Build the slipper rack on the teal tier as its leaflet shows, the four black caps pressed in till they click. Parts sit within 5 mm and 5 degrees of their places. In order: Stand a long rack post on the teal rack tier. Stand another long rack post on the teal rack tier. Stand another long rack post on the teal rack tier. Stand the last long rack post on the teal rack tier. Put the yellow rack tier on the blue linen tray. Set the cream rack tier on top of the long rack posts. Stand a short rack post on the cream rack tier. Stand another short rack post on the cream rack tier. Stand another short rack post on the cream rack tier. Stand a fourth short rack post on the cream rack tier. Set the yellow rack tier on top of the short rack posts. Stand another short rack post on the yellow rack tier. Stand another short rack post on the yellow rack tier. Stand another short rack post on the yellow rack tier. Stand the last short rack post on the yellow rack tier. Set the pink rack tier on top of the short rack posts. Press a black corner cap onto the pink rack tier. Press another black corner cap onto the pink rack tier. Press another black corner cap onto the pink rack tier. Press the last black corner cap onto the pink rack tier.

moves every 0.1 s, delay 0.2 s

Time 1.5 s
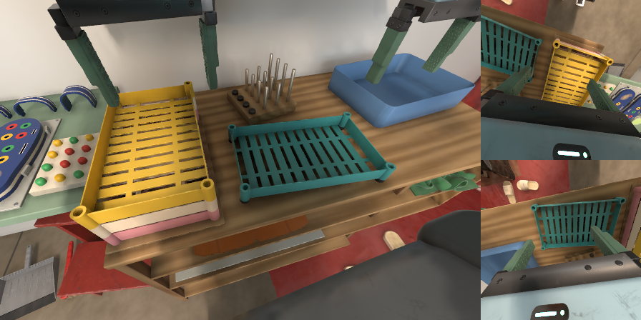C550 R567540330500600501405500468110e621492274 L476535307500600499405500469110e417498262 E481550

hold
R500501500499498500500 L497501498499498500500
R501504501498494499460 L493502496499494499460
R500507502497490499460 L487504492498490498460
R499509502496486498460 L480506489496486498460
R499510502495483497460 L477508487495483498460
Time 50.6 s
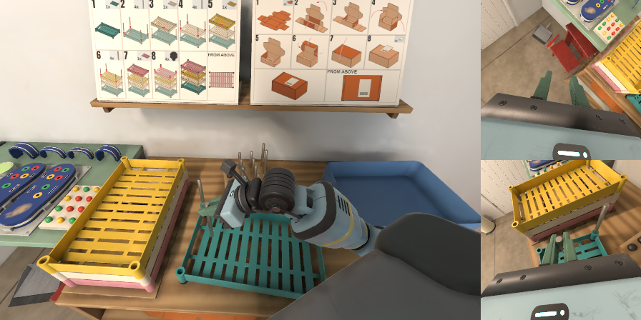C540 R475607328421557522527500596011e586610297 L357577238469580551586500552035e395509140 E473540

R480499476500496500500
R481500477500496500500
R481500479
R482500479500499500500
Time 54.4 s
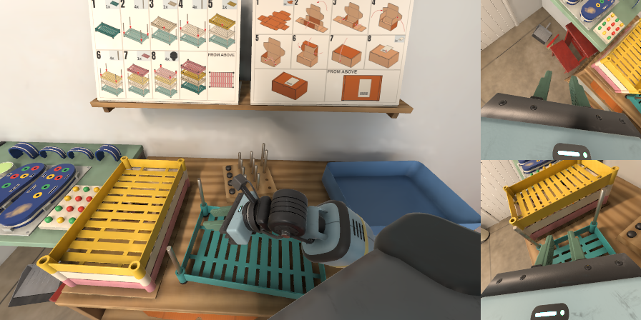C540 R483611327423554533539500592028e593612290 L357577238469580551586500552035e396509140 E473540

R531504546502512502500
R532504545502512502500
R532503545502512502500
R531503545502512502500
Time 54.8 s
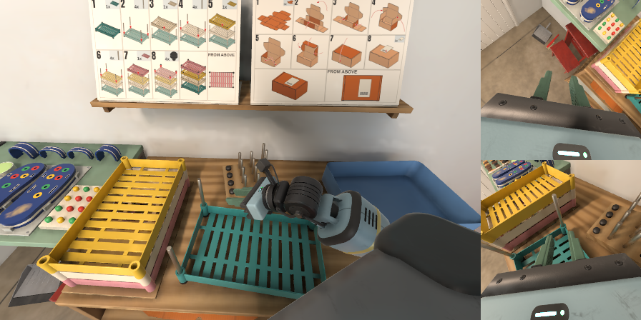C540 R496612347428551547555500584028e601609288 L357577238469580551586500552035e396509140 E473540

R531504545502512502500e506495501
R532504545502512502500
R533503545502512502500
R533504544502512501500
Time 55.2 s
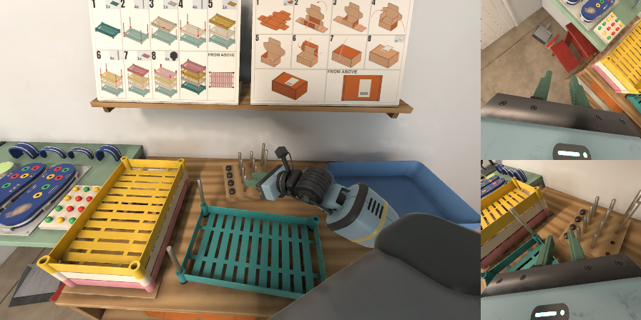C540 R510614366436548560569500573028e605606287 L357577238469580551586500552035e396509140 E473540

R532504545502512501500
R529504544502511502500
R525505541502510501500
R515505532502507501500
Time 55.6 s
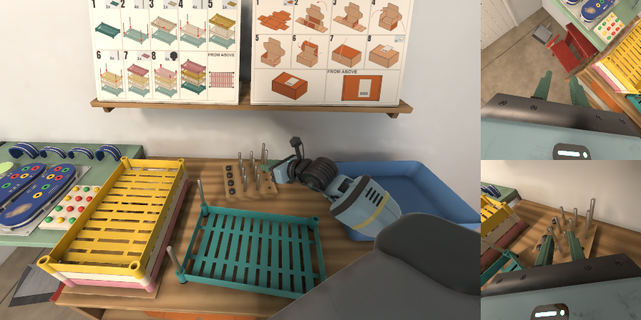C540 R525615385447544572580500560028e604606289 L357577238469580551586500552035e396509140 E473540

R505505522501504500500
R501503511 L500500500
hold
hold
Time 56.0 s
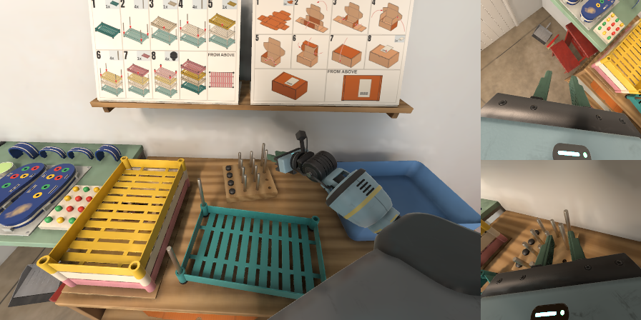C540 R532618399454542578586500551028e600606293 L357577238469580551586500552035e396509140 E473540

R497504507
R494509515
R490512520
R488513521
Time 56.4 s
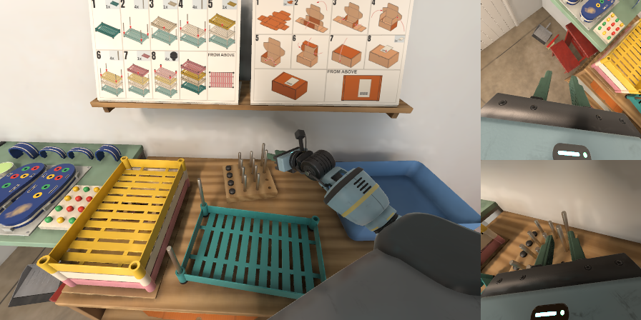C540 R532618402454542578586500550028e598606294 L357577238469580551586500552035e395509140 E473540

R489512519
R491509515
R495505508
hold
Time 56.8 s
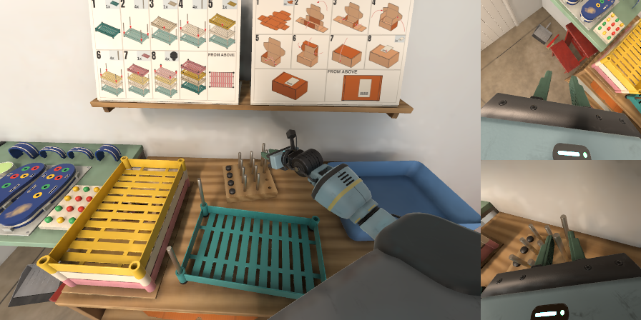C540 R527624410454542578586500550028e591606300 L357577238469580551585500552035e396509140 E473540

hold
R500500500500500500472
hold
R500500500
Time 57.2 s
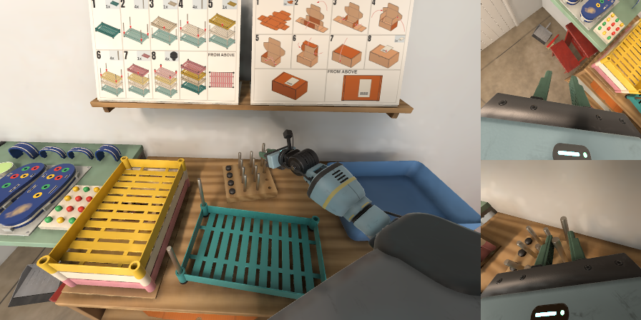C540 R526625412454542578586500550028e588606302 L357577238469580551586500552035e396509140 E473540

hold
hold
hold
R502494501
